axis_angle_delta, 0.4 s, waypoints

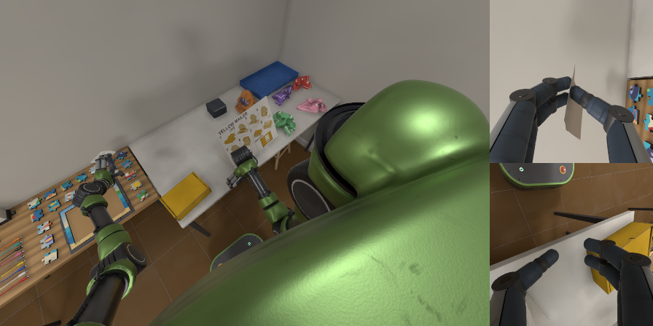R 400 -202 127, 1 50 -87, 2 87 50, 32, tips 0 -25 146, 12 24 147, -12 24 146. L 826 243 262, 94 -35 0, 0 0 -100, 0, tips 0 5 143, 12 -7 146, -12 -7 146. Base. Camera 85 -37 948, 41 -30 -86, -59 -80 0

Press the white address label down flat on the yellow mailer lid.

right position: 0.1 -0.1 0.0; rotation: 0.96 0.27 -0.09 0.1; gripper: 3.2; thumb: 0.0 0.0 0.0; index: 0.0 0.0 0.0; middle: 0.0 0.0 0.0
left position: 0.1 -0.1 0.0; rotation: 0.54 0.46 0.70 0.2; gripper: 0.0; thumb: 0.0 -1.1 -0.5; index: 0.0 1.1 -0.5; middle: 0.0 1.0 -0.5
base: -3.3 0.6 5.8
